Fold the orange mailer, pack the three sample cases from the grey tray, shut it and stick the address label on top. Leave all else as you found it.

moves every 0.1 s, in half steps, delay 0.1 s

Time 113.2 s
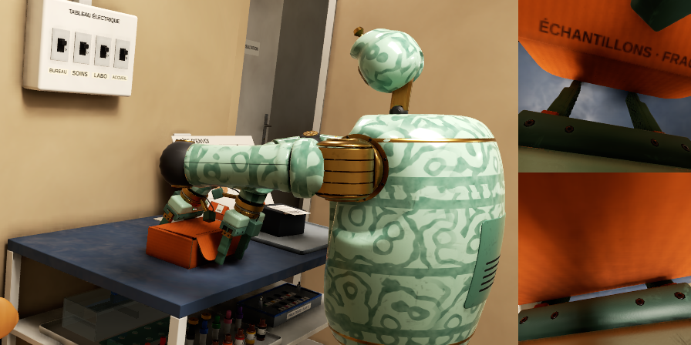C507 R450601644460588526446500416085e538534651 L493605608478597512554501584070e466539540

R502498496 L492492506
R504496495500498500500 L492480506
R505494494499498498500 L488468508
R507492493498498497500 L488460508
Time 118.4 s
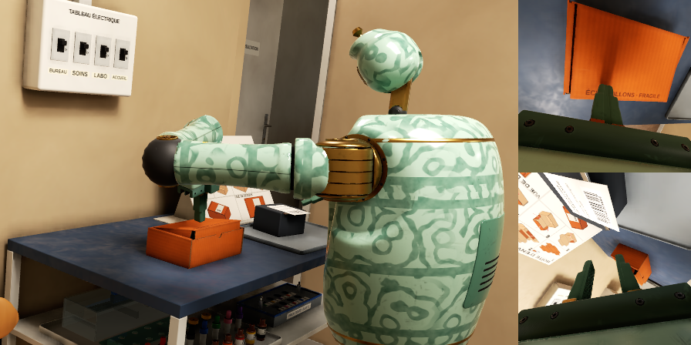C507 R539572685411546493541572444034e656536671 L473582610505597525556476580000e461536524

R559512501514476513500 L500536500
R542522508508480509500 L501536497
R511538512 L502528499
R490544514 L500518500
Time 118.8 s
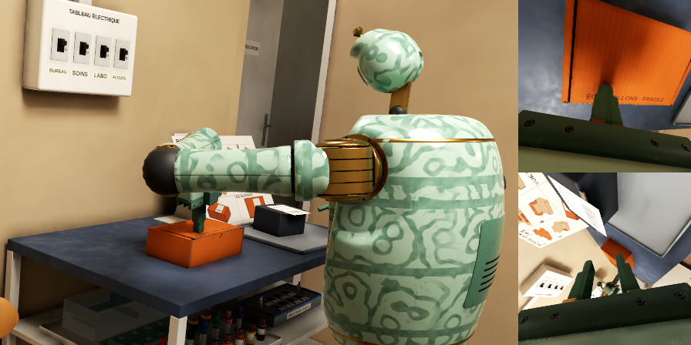C507 R550576686409539484542580457034e663545662 L473589610505597526556476580000e462540523

R488530508 L500508500
R497510502502500499500
hold
hold
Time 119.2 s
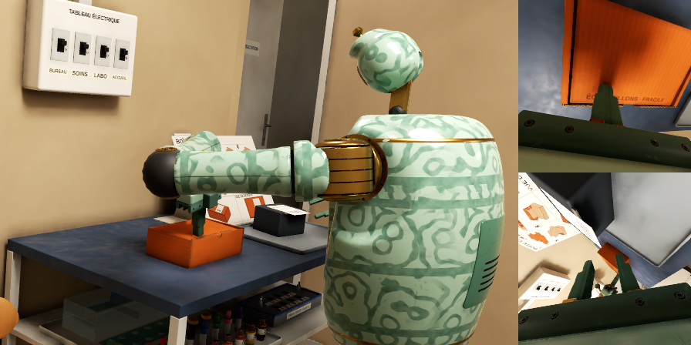C507 R548581687410539483543580458034e661545664 L473590610505597526556476580000e462541523

R482508513
R467516523
R463518528e462472543
R473512524
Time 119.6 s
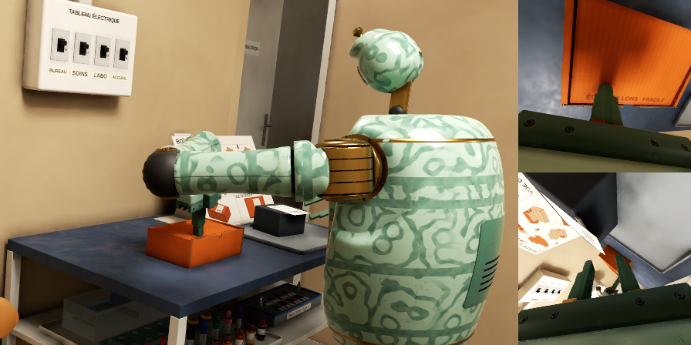C507 R544583690410539483543580458034e658544668 L473590610505597526556476580000e462541523

R480508521
R485502517500500500466e476478522 L500500500500500500510
R491502508 L502478499500498500507
L502456499498498501503
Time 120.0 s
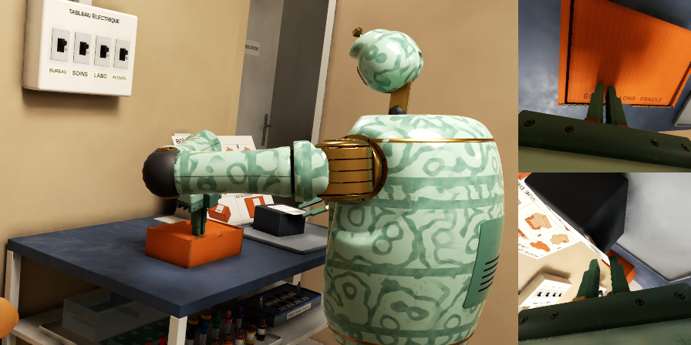C507 R540584694410539482543580458007e651539674 L473590610505597525556476580006e462541523

L498452501500502500500
L494460502499510503505
L486470500500526507500
R497506502 L477476499501540512504
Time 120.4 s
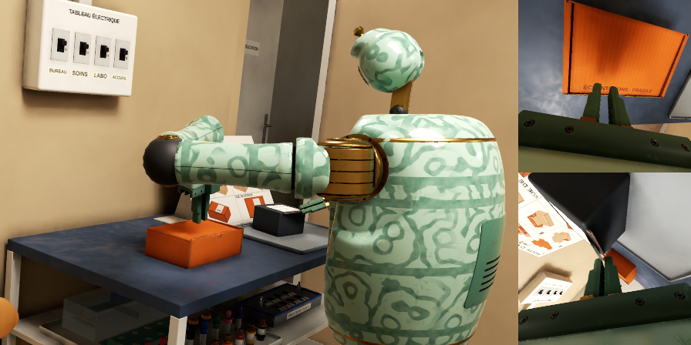C507 R540583694409538483542581458004e652539674 L473580609504597525559477577012e461535524

R506492491 L468484496502554513500
R520472479e530492479 L464486493501564516503
R533448463 L463486492501572519500
R533424460 L465482488500578522503
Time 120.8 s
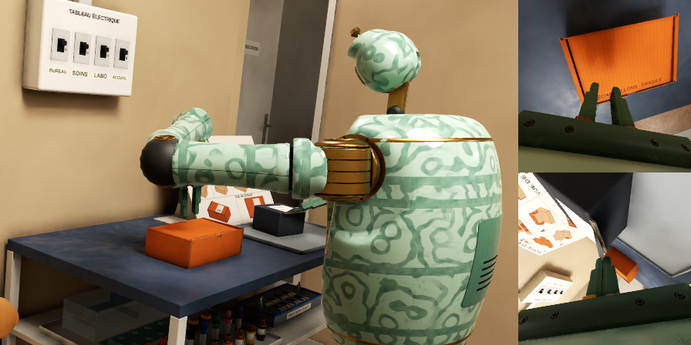C507 R542579692410539483543580458000e654539672 L466577609505597525587484547019e461536523

R502416457500498500500 L462486490502582523500
R470428453500496500500 L462494495500582522500
R447448444500494500500 L464494498500580522500
R439470440499494503500 L470490499500578522504
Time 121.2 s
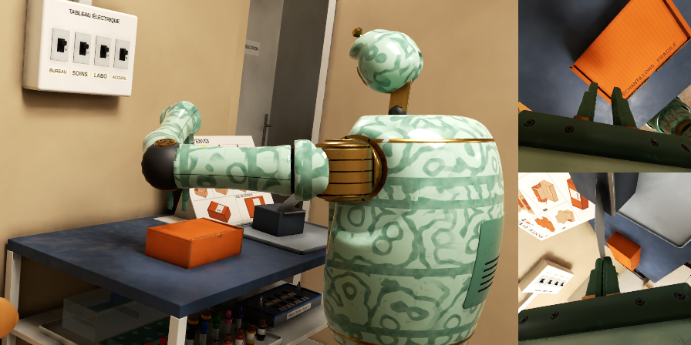C507 R541564683410540482543580459000e659536668 L458575607504597523600498490022e461537523

R434484436499494503500 L478490500499572520500e506514515
R430492434501494502500 L483492504498566518500
R429494433501492502500 L483492507499564516500
R429498433499492503500 L483492507497564514504
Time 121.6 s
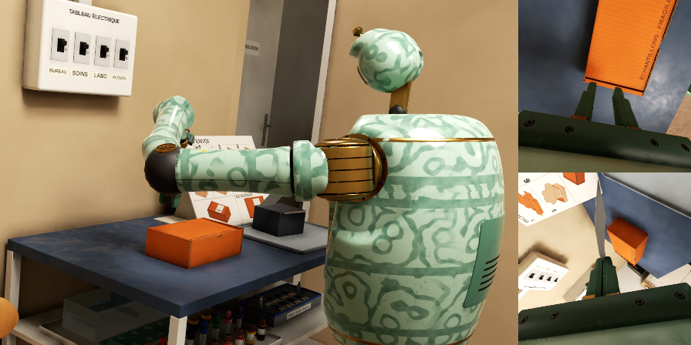C507 R527561670411539478545581461000e649531676 L454573607502598521581511443026e462540526

R429498433501494504500 L484492509496564515500
R432502433501494502500 L486490512496566515500
R432504433501494502500 L487492514495566513500
R432506433501494502500e405504527 L489492515495564513500
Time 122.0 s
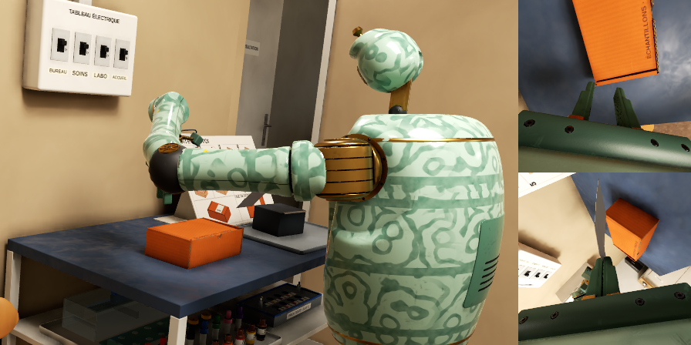C507 R512561656411538474546581464000e633529685 L450571610502598518545515412030e464540531

R430506434501494502500e400514521 L493494517494564512500
R431506436501494502500e403524514 L495494518494562512503
R431506439501496502500e405532507 L498496521494562512500
R431508439501496502500e406530502 L502496523492560510500
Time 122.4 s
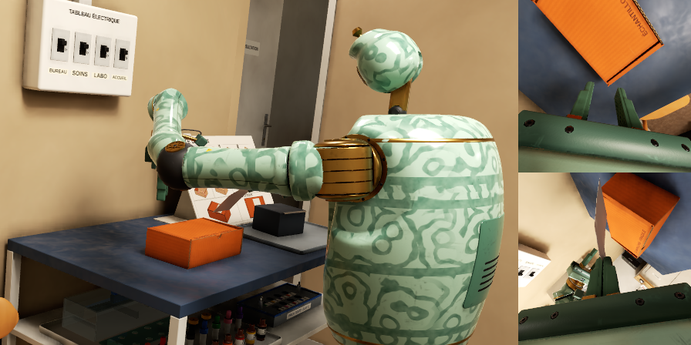C507 R497563642412538470547582467000e613531689 L449570613501599513499513401033e466539539

R431508439501496502500 L515498539490560510500
R433510439501496502500 L526498555488556511500
R442510448501496502500 L533498562488548508500
R454508459501496502500 L534498557490538507500
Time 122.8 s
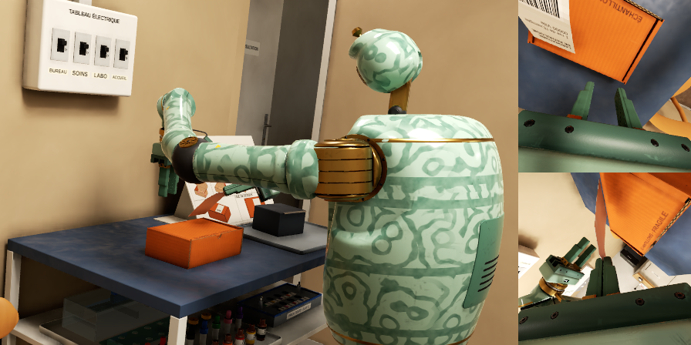C507 R483565629413537467547582469000e593537688 L452570622499600505458504409033e472537551

R474504477 L522498536493522505500
hold
R500500500
hold
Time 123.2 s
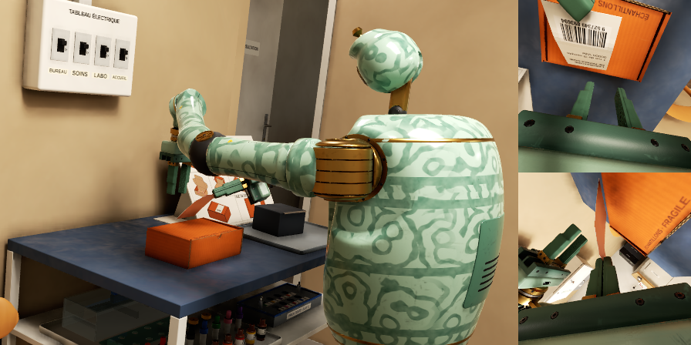C507 R478566625414537466547583470000e584540686 L456570628497600501446499416033e479534561

R498502501
R493506505501506502500
R491514508500512500500
R498520504500512500500e502542492
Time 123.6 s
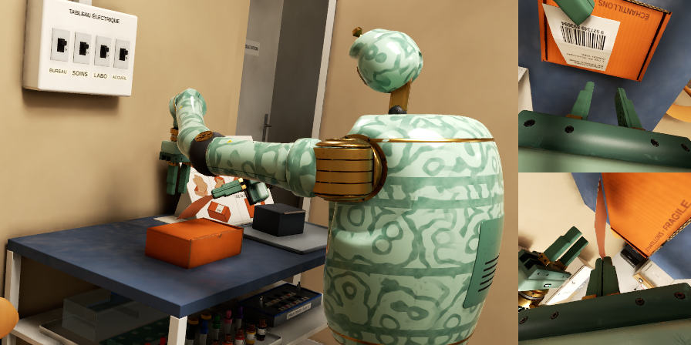C507 R477567625413536468546583469000e584541686 L456570628497600501446499416033e478534561

R508524497e509548492 L504500502
R516528491e515552490 L521506512
R518528490e516552489 L538512523
R516530489e519560485 L545524530500502500500
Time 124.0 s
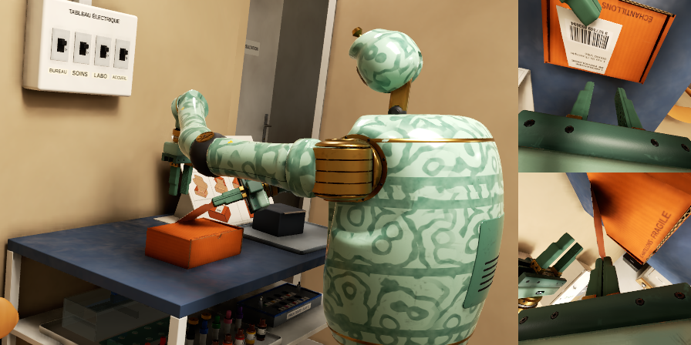C507 R479572625412537471545583467000e585551684 L458571630497600501446499416033e479535562

R515532490e521566478 L543536526
R512532492e523566474 L529548517
R510532493e521560474 L513556508
R507530495e517550476 L503558501
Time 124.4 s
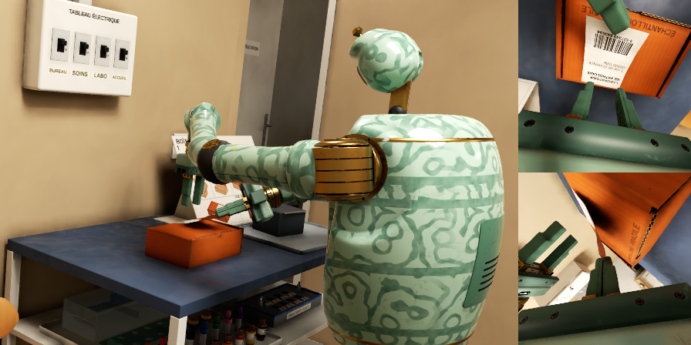C507 R482579623412537471545583467000e589563680 L465580635497600501446499416033e483539565

R503524498e514538481 L502552499
R502512499 L500538500
L502528499
L502516499
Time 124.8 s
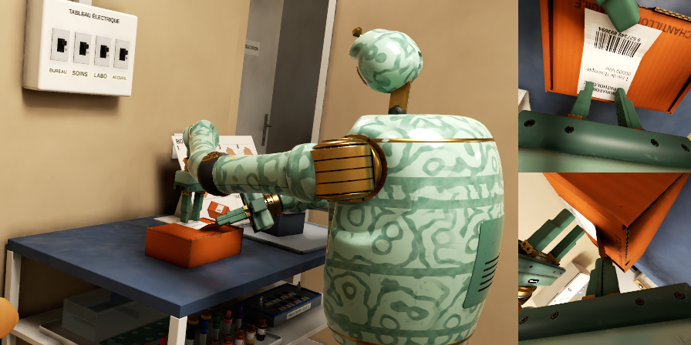C507 R482583623412537471545583467000e592571676 L465590635497600501446499416033e484545565

R502500499500502500512 L501512497
R502500499 L501512497500500500500
hold
hold
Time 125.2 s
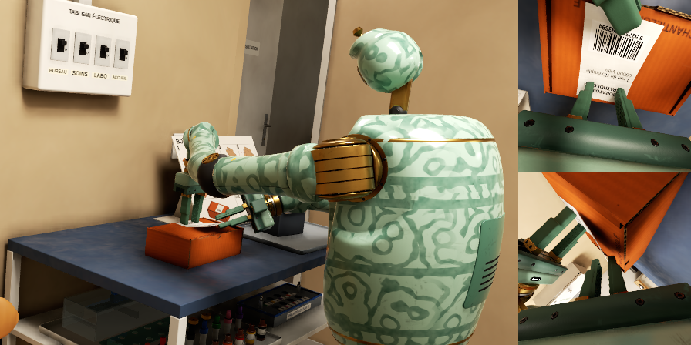C507 R482583623411537472545583467012e592571676 L465590635497600502445500416033e483546564

hold
hold
R502498499
R512494492500496500500
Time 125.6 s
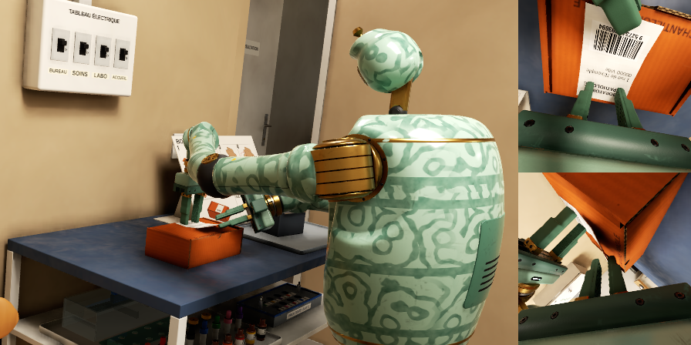C507 R483583623411537472545583467012e592571676 L465590635497600502445500416033e483546564

R523492484498494501500
R532494473497488502500
R536504468494484502495
R526524475492484498500
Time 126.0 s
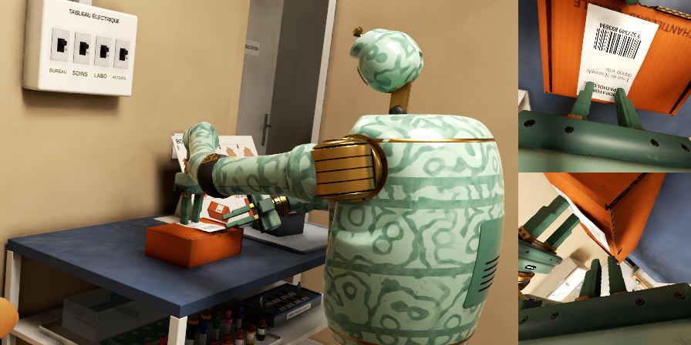C507 R488582619413535466546583468007e595571677 L465590635497600502445500416033e483546564

R515540487487486495495
R503542498489492495500
R497536502495496496500
R491524504
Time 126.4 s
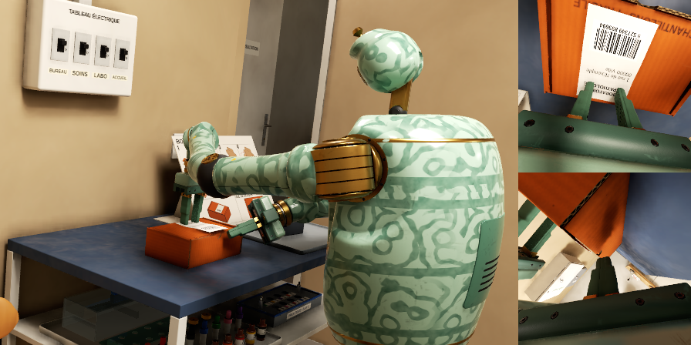C507 R490590616417535457551579466000e598571677 L465590635497600502445500416033e483546564

R488512508
R492504506
hold
hold
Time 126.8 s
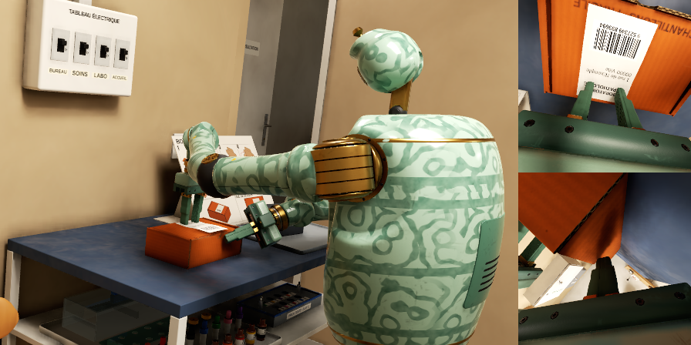C507 R489592617417535456551579466000e597570677 L465590635497600502445500416033e483546564

hold
L505510497
L513510491496500498500
L521512485497502495500
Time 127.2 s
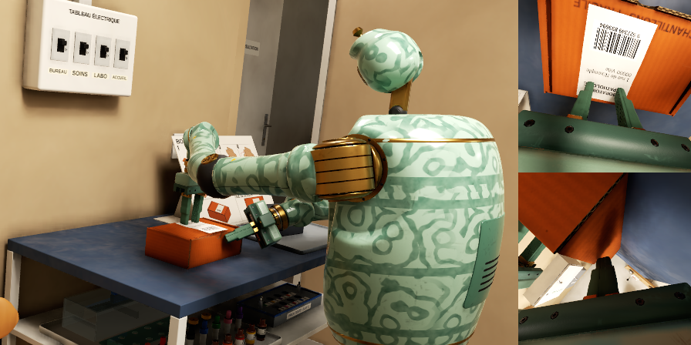C507 R489592617417535456551579467000e597570677 L466590635497600502446500416033e483546564

L530512479495502493500
L533512474492500491500
L536512475490500490500
L536512475490500490500
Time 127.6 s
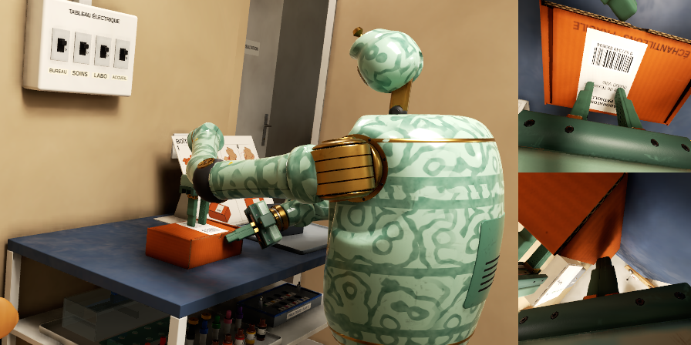C507 R489592617417536456552579467000e597570677 L471590631501600499446500416034e481548561

R495500503 L536512475492500488500
L536512475492500488500
L537512472489502488500
L538512474489502488500
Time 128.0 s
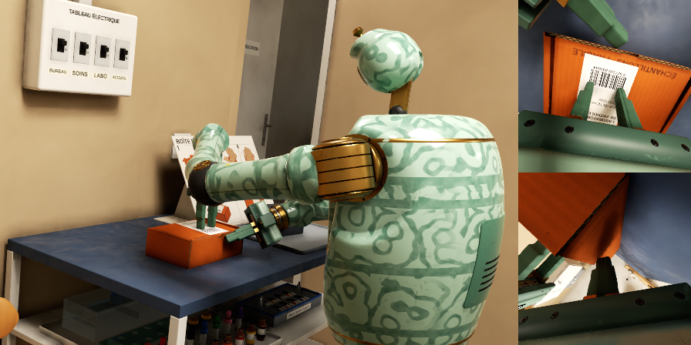C507 R489592617418536456552579467000e597570677 L477590627506600496446500416034e480549558

L533512477490500490500
L527512479492500491500
L517512486
hold
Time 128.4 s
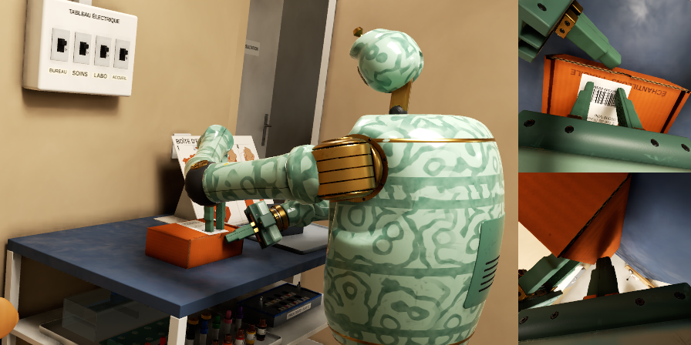C507 R489592617417535456552579467000e597570677 L483590623512599492446500416034e478549556

hold
R530468511500500500512 L502484496
R559434525500500500538 L498454494498500497519
R568412545502500503500 L483424483500500500500
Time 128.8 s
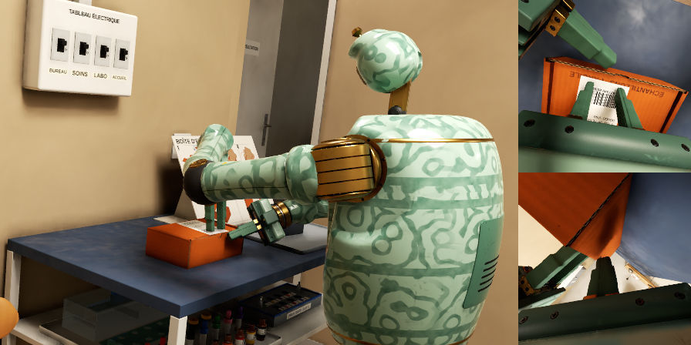C507 R492588619417535456552579467013e599569678 L483588623513599491445500416033e478549556

R555410562503500505540 L467416467501500502523
R539416578505500507540 L455430456499500503500
R529420587505500507513 L453446453499500503500
R521438573503500508500 L450456445501500502510e466460443
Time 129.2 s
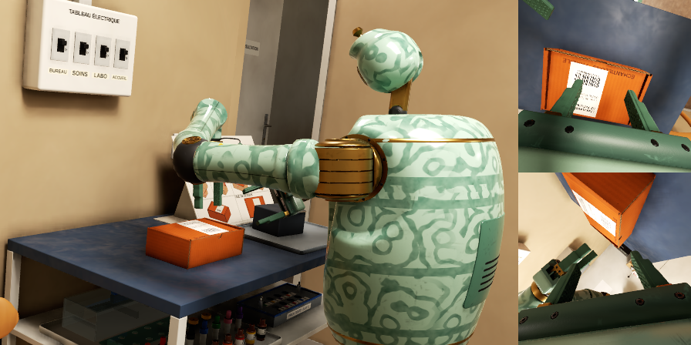C507 R503571632416534457549581469080e613552686 L476573616511599492445500416065e472537551

R511466536 L439460430502500503500e463456429
R501490509 L434470422501500502505e466466423
L436480425501500502500
L455492446
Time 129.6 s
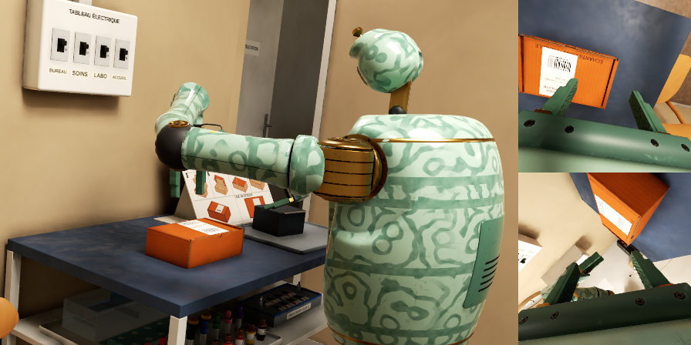C507 R505565639415532458547583469080e619542687 L463566602509599494446500416080e464530537

L480496475
hold
hold
hold
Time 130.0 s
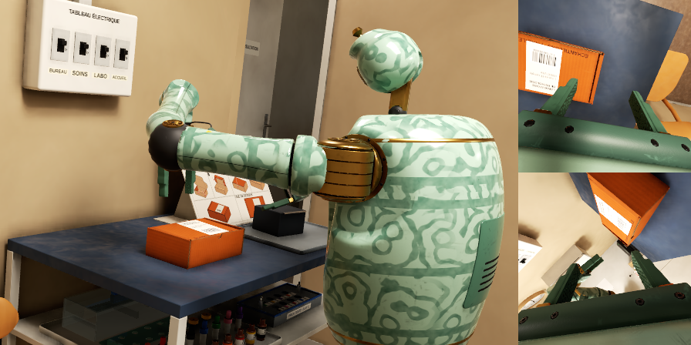C507 R505565639415532457547583469080e619542687 L459565597509599494445500416080e462529530

hold
hold
hold
hold
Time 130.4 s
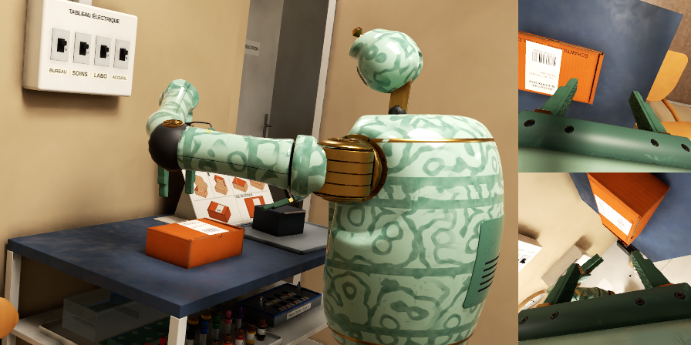C507 R505565639415532457547583469080e619542687 L459565597509599494445500416080e462529530

hold
hold
hold
hold
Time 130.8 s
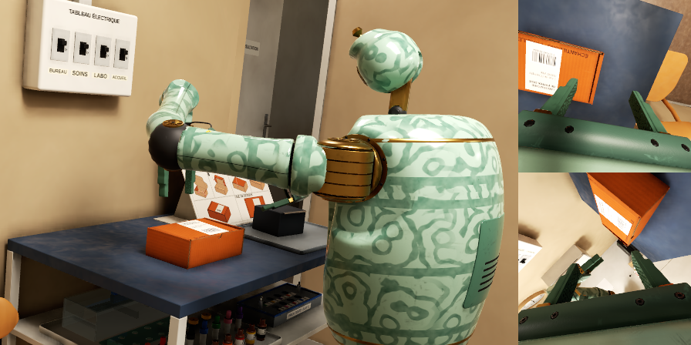C507 R505565639415532457547583469080e619542687 L459565597509599494446500416080e462529530

done
